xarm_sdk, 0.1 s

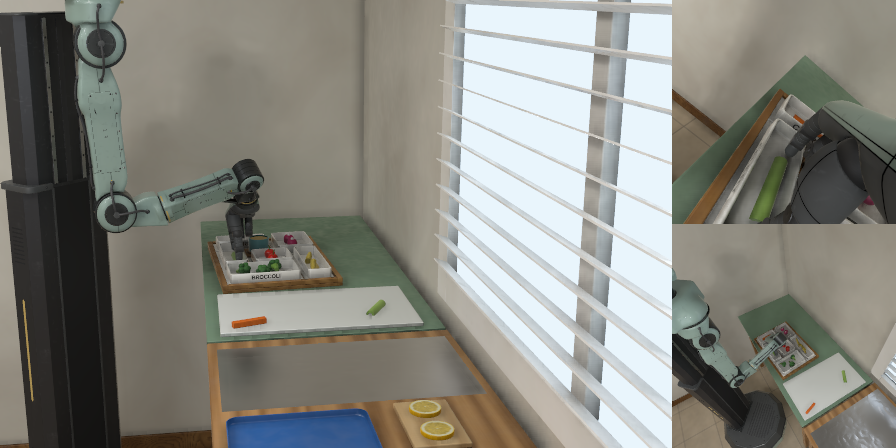R 187 344 49, 0 0 -100, -74 67 0, 59, tips 20 3 148, 19 109 150, 8 53 81, -13 50 72. Base. Camera 1802 -1480 743, -56 79 -25, 82 57 0
arm.set_servo_cartesian([187.4, 344.1, 49.0, -179.9, 0.1, -132.0])
arm.set_gripper_position(436)
arm.move_thumb(19.8, 2.9, 148.5)
arm.move_index(19.3, 109.0, 149.6)
arm.move_middle(7.7, 53.2, 80.8)
arm.move_ring(-13.2, 50.1, 71.9)
base.move(0.0, 0.0, 0.0)

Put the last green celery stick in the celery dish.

arm.set_servo_cartesian([199.1, 341.4, 76.0, -179.9, 0.1, -133.0])
arm.set_gripper_position(515)
arm.move_thumb(19.9, -5.1, 148.5)
arm.move_index(19.3, 117.0, 149.6)
arm.move_middle(7.7, 53.2, 87.8)
arm.move_ring(-13.2, 49.1, 77.9)
base.move(-0.2, 0.0, 0.0)
